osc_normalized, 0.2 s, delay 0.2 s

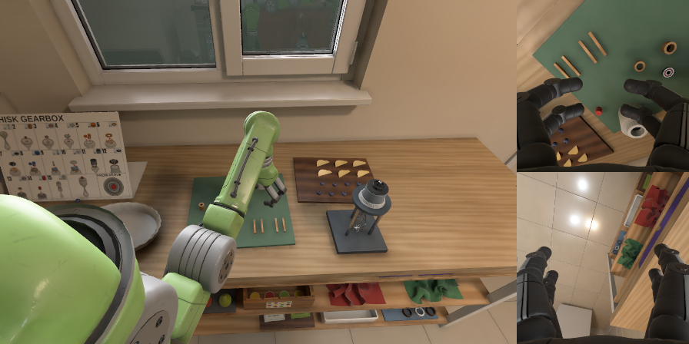R 473 -426 185, 0 0 -100, 64 77 0, 126, tips 18 -74 147, 18 74 147, -18 74 147, -18 -74 147. L 527 253 106, 0 -1 -100, 11 99 -1, 46, tips 18 31 131, 18 -31 131, -18 -31 131, -18 31 131. Base. Head 28 46. Camera 105 37 702, 61 33 -72, 47 -88 0

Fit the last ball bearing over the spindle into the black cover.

[0.000, 0.000, 0.000, 0.000, 0.000, 0.000, -1.00, 0.000, 0.000, 0.000, 0.000, 0.000, 0.000, 0.000, 0.000, 0.000, 0.000, 0.000, 0.000, 0.055, 0.248, -0.122, -0.006, 0.000, 0.136, 0.26, 0.000, 0.000, 0.000, 0.000, 0.000, 0.000, 0.000, 0.000, 0.000, 0.000, 0.000, 0.000, 0.000, 0.000, 0.000, 0.000, 0.000]
